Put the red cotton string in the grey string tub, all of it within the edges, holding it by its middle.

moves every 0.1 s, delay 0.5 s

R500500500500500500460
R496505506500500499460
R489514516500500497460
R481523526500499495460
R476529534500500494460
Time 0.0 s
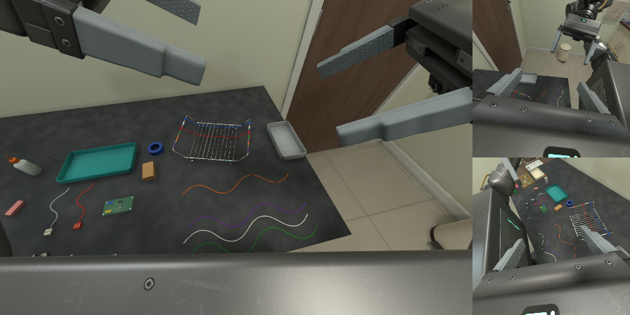C554 R524525290420559512515499599110e632519294 L489513297588544517515509402110e378514304

R475532537501500494460
R475533538501500494466
R475534537501499494500
R474533538501500494500
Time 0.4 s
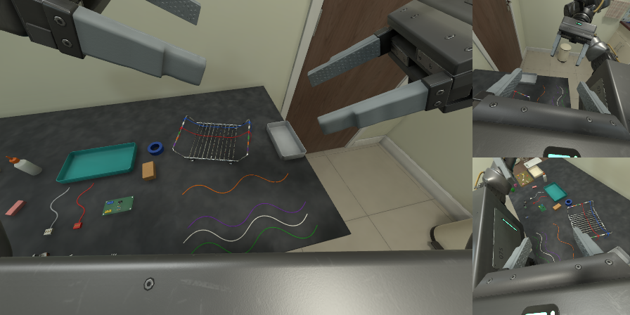C554 R521529294421561512514499599076e630519297 L489513297588544518515509402110e377514305

R473534538501500493500e470505521
R474533538501500493500e472501516
R474532538502500494500e471504516
R475532538501500494500
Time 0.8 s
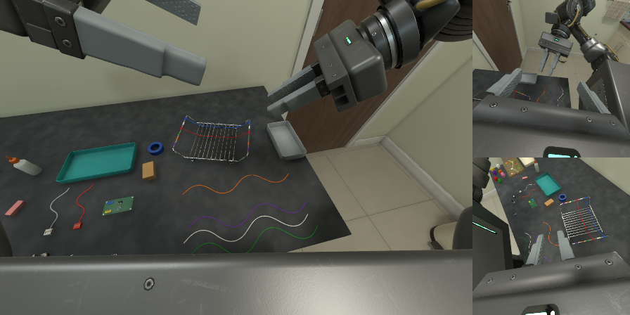C554 R511542308427567511513498599020e618522309 L489513297588544518515509402110e378514304

R474533539501500494500
R474534539501500493500
R475535537502500493500
R476536534501500493500
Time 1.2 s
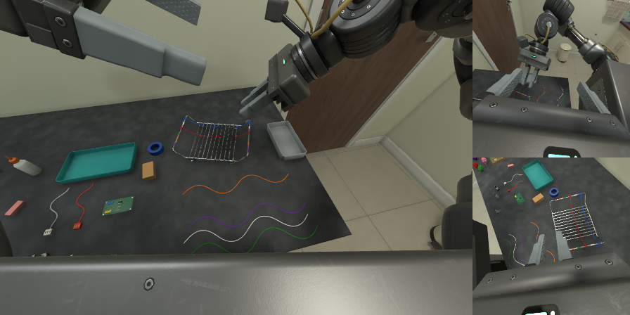C554 R500555323433574511512496599020e606525318 L489513297588544517515509402110e378514304

R477540529501500493500
R479542524501500493500
R482542517502500493500
R486537510502500493500
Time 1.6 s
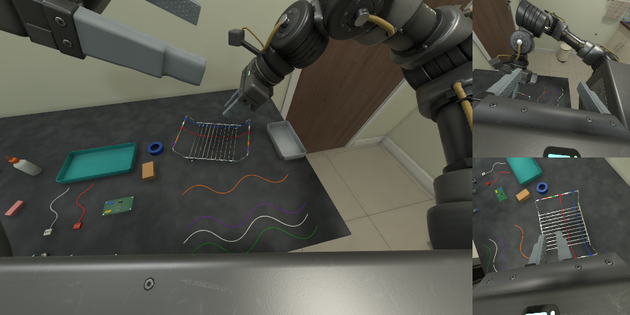C554 R490568338440579511510494599020e592529325 L489513297588544517515509402110e378514304

R491526504
hold
R500503500
R501500500500500500500
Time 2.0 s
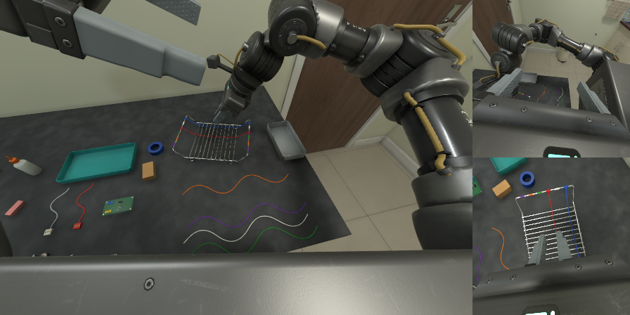C554 R482583348447584511509493599020e577534330 L489513297588544517515509402110e378514304

hold
hold
R496510501
R494520503
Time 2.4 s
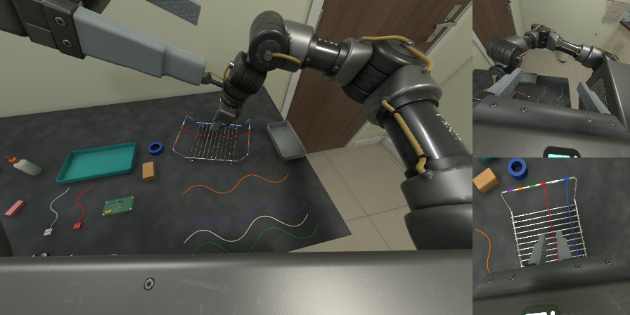C554 R478593351453587512508491599020e570538331 L489513297588544517515509402110e378514304

R493527503
R493526503
R495522501
R498516501
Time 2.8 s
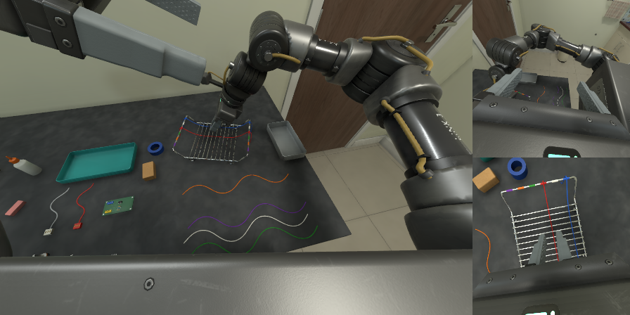C554 R478594351453587512508491599020e570538331 L489513297588544517515509402110e378514304

R500509500
hold
hold
R501500500500500500480
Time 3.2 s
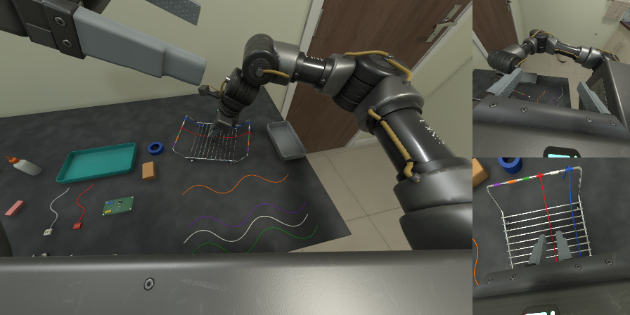C554 R475604352453587512508491599020e568544332 L489513297588544517515509402110e378514304

hold
hold
hold
hold
hold
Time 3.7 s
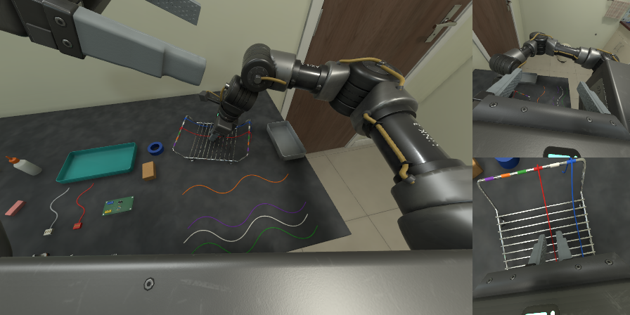C554 R475607352453587512508491599020e567547332 L489513297588544517515509402110e378514304

R500498500
R500488500
R502475500500502500500
R508462500500506500500
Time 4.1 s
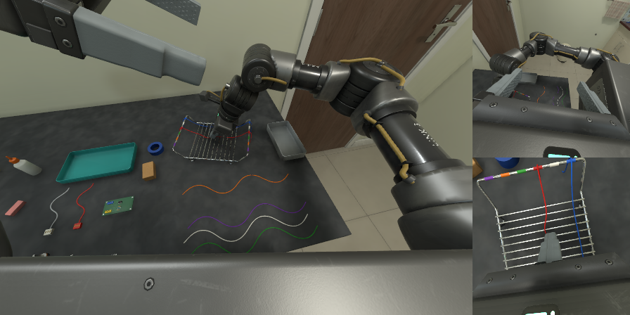C554 R475607352453587512508491599000e567548332 L489513297588544517515509402110e378514304

R515454501500511500500e512466496
R521450501499514501500e518454492
R524449501499516501500e520447488
R525450501499517501500e519448485
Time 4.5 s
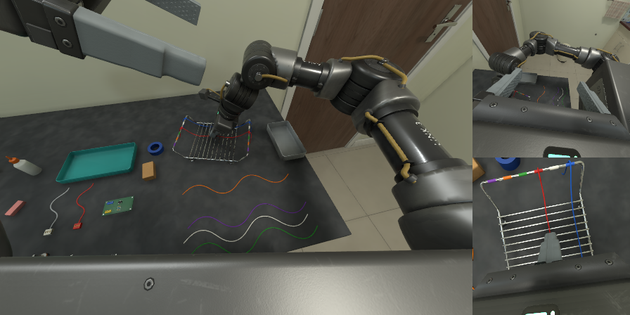C554 R475604352453587512508491599000e567546332 L489513297588544517515509402110e378514304

R525449501499517500500e517447481
R525449501499517500500e515450479
R525449501499517501500e514450475
R526449501499517501500e513454474
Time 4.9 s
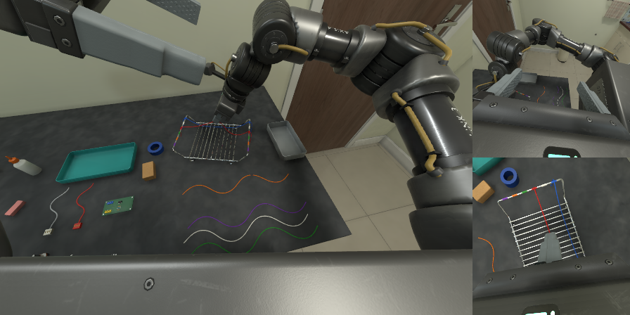C554 R482586353454587519524492597000e572533330 L489513297588544517515509402110e378514304

R525451501499517501500e511455471
R522456501499515500500e507463474
R518464501499512500500e505470476
R511478500499507500500e502482485
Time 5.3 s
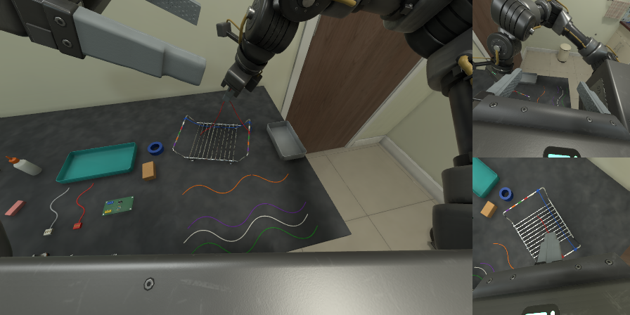C554 R490569353458587527543493590000e579512323 L489513297588544517515509402110e378514304

Re501492493
hold
R500501501
hold
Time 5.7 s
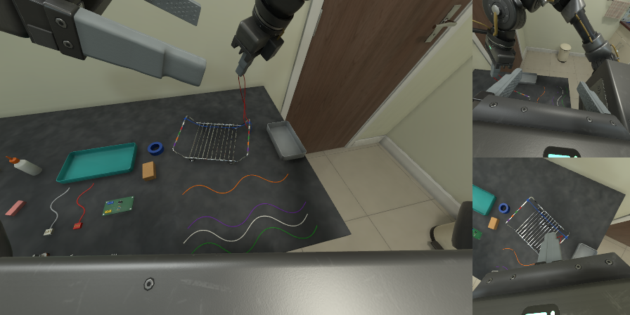C554 R501547354465587536564495576000e583495313 L489513297588544517515509402110e377515305

hold
hold
hold
hold
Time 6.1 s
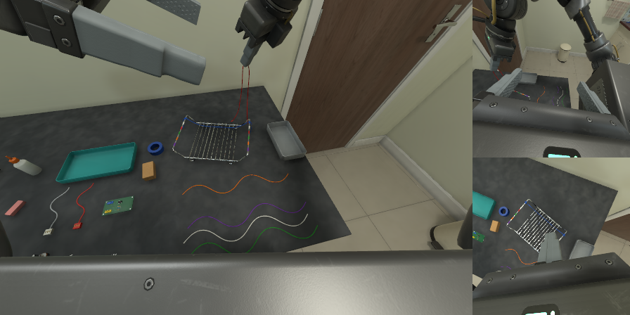C554 R503543354466587537568495574000e584490308 L489513297588544517515509402110e378514304

hold
R504500500500501500500
R508500500500503500500
R516500500500505500500
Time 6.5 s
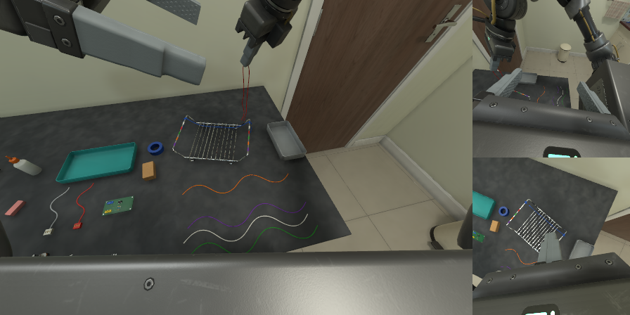C554 R503543354466587537567495574000e584490309 L489513297588544517515509402110e378514304

R523499500500507501500e516495491
R532499500499510501500e522492485
R539499500499513501500e525494484
R545502500499515500500e528498485
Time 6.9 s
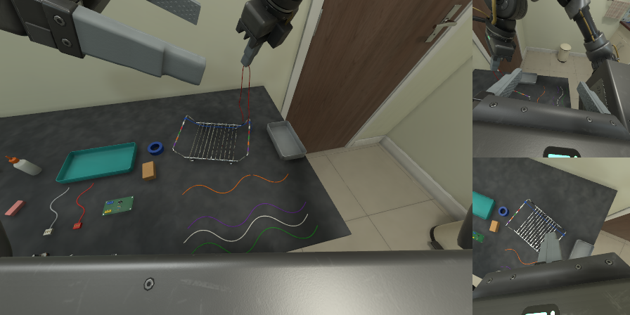C554 R504543354467587537568495573000e584490309 L489513297588544517515509402110e378514304

R549504501499517500500e529496481
R547509501499517501500e526498482
R542514500499516501500e524503488
R534521500499514500500e518509496
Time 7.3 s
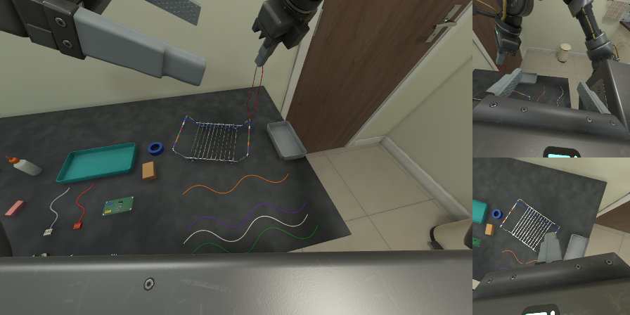C554 R514543354470587540576496565000e591489305 L489513297588544517515509402110e378514304

R526528500499513500500e513511502
R518535501500512500500
R511538500500510500500
R505543500499508500500
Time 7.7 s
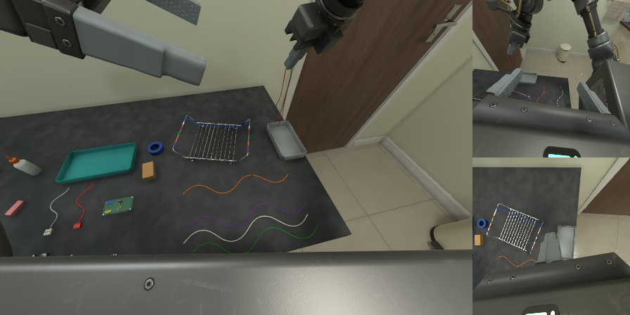C554 R530545354478587544588498548000e602488298 L489513297588544517515509402110e378515304

R502545500499507500500
R500546500500506500500
R500546500500505500500e494520518
R500545500500504501500e494521517
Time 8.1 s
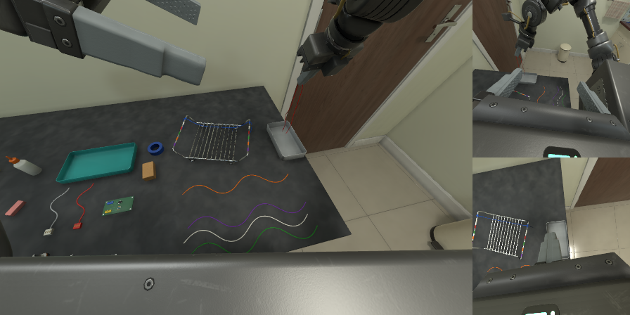C554 R542558354486587547595499530000e608492298 L489513297588544517515509402110e378514304

R500544499500503501500
R500543499
R501542500500501500500
R500537500
